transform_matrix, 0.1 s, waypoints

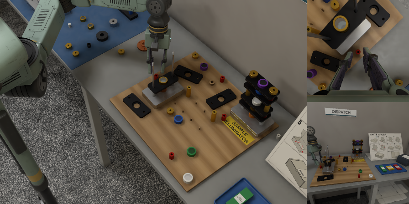R 650 -108 866, -20 -17 -97, -65 76 0, 29. Base. Camera 35 -824 1909, 38 46 -80, 76 -65 -1
matrix: -0.739 -0.645 -0.195 0.650 -0.623 0.764 -0.168 -0.108 0.257 -0.002 -0.966 0.866; gripper: 0.029
base: 0.000 0.000 0.000

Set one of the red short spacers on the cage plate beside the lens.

matrix: -0.739 -0.645 -0.194 0.650 -0.623 0.764 -0.168 -0.108 0.257 -0.003 -0.966 0.845
base: 0.001 0.000 -0.001
